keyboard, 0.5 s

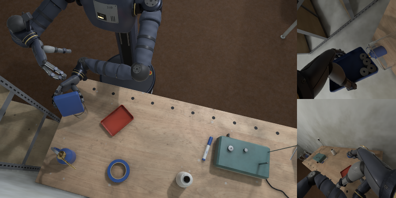R -330 753 447, 84 55 -3, -4 0 -100, 96, tips 15 -12 123, 21 106 124, 4 106 125, -13 107 122, -28 104 102. L -370 962 348, 27 2 -96, 95 12 27, 96, tips 15 11 122, 21 -110 121, 4 -110 122, -13 -110 120, -28 -106 100. Camera 1153, 1 93 36, 100 -1 0

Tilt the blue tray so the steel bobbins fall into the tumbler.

L> a5 f4 w12 k8 l3 x4 ring 1 3 0
